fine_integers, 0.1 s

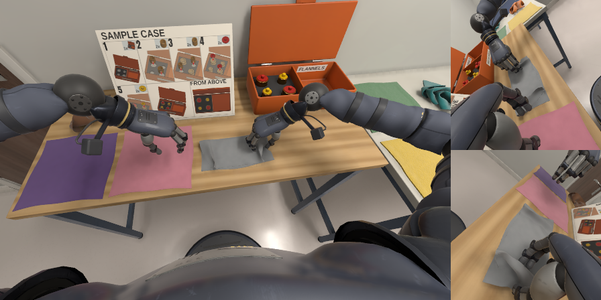R 432 -177 866, 0 5 -100, 0 100 5, 31, tips 15 22 124, 24 68 125, 6 68 125, -10 40 66, -22 39 60. L 398 110 962, 0 0 -100, -8 100 0, 41, tips 15 -19 125, 24 -75 126, 6 -75 126, -10 -40 66, -21 -39 60. Base. Head -8 58. Camera 118 -10 1376, 52 -7 -85, -14 -99 0
43186,-17670,86637,-43,-31395,-756,3117,1523,2180,12417,2365,6791,12549,634,6803,12516,-976,4005,6585,-2176,3950,5966,39845,11013,96248,-1297,31338,46,4055,1512,-1907,12451,2379,-7454,12554,628,-7470,12560,-979,-4014,6582,-2104,-3878,5985,0,0,0,-1385,10132

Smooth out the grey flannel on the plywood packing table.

43143,-17267,86424,-17,-31371,-782,2331,1521,2574,12416,2365,6290,12549,634,6299,12515,-981,4005,6570,-2162,3951,5972,39911,11016,96257,-1297,31342,45,4094,1491,-1891,12510,2412,-7432,12531,696,-7549,12532,-987,-4020,6555,-2079,-3869,5987,-2,0,2,-1385,10122
